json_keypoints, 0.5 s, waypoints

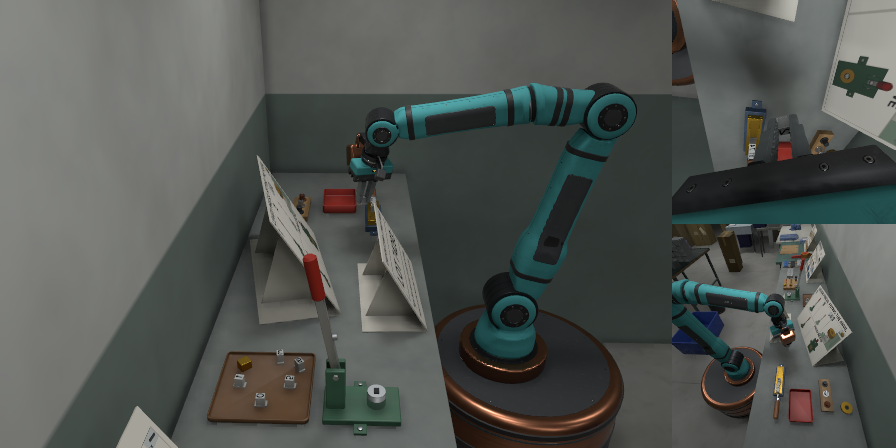R 491 -80 149, 18 -19 -96, 92 38 10, 16. Base. Camera 599 1356 795, -2 -89 -45, -100 3 -1
{"arm": {"points": [469.0, -56.9, 264.4, 474.4, -86.3, 146.8, 507.4, -72.8, 150.4]}, "base": [0.0, 0.0, 0.000]}

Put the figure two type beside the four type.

{"arm": {"points": [454.4, -135.6, 185.0, 436.8, -170.0, 70.4, 466.6, -171.9, 70.3]}, "base": [0.0, 0.1, 0.000]}
